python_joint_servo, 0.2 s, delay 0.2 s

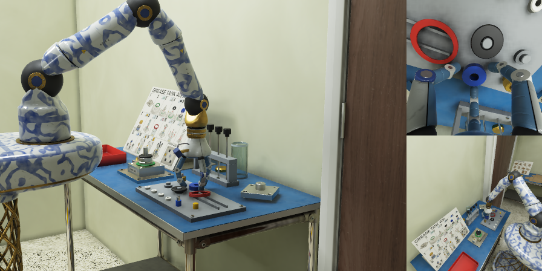R joints 30 50 19 107 -32 28 -70, 485 -117 17, -1 0 -100, 15 99 0, 58, tips 0 -37 147, 32 19 147, -32 18 147. Torso joints 582. Base. Camera -327 -1491 472, 51 84 -19, 85 -52 0
arm.servo_j([0.529, 0.874, 0.329, 1.876, -0.563, 0.491, -1.222])
arm.gripper.move(0.058)
arm.move_thumb(0.000, -0.037, 0.147)
arm.move_index(0.032, 0.019, 0.147)
arm.move_middle(-0.032, 0.018, 0.147)
torso.move(0.582)
base.move(0.000, 0.000, 0.000)

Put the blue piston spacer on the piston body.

arm.servo_j([0.528, 0.874, 0.327, 1.876, -0.564, 0.489, -1.221])
arm.gripper.move(0.047)
arm.move_thumb(0.000, -0.031, 0.147)
arm.move_index(0.027, 0.016, 0.147)
arm.move_middle(-0.027, 0.016, 0.147)
